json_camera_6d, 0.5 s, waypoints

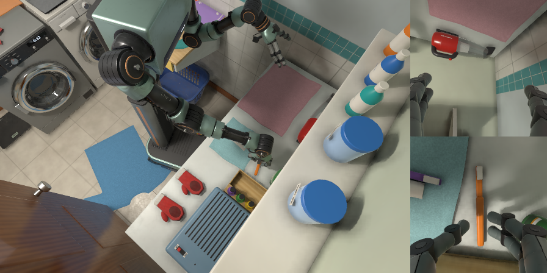R 268 122 1159, 13 38 92, 93 28 -25, 25, tips 0 -21 145, 12 20 146, -12 20 147. L 347 -376 1024, 72 47 51, 33 -88 35, 126, tips 0 75 145, 12 -74 147, -12 -74 147. Base. Camera 2033, 0 -37 -93
{"right": {"position": [0.268, 0.122, 1.159], "rotation": [0.353, -0.882, 0.311, 0.926, 0.283, -0.248], "gripper": 0.025, "thumb": [0.000, -0.021, 0.145], "index": [0.012, 0.020, 0.146], "middle": [-0.012, 0.020, 0.147]}, "left": {"position": [0.347, -0.376, 1.024], "rotation": [-0.609, 0.087, 0.788, 0.325, -0.879, 0.348], "gripper": 0.126, "thumb": [0.000, 0.075, 0.145], "index": [0.012, -0.074, 0.147], "middle": [-0.012, -0.074, 0.147]}, "base": [0.000, 0.000, 0.000]}

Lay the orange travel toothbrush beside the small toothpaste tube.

{"right": {"position": [0.275, 0.137, 1.189], "rotation": [0.391, -0.868, 0.306, 0.911, 0.318, -0.262], "gripper": 0.025, "thumb": [0.000, -0.021, 0.146], "index": [0.012, 0.021, 0.146], "middle": [-0.012, 0.021, 0.147]}, "left": {"position": [0.347, -0.376, 1.024], "rotation": [-0.608, 0.087, 0.789, 0.325, -0.879, 0.348], "gripper": 0.126, "thumb": [0.000, 0.075, 0.145], "index": [0.012, -0.074, 0.147], "middle": [-0.012, -0.074, 0.147]}, "base": [0.000, 0.000, 0.000]}
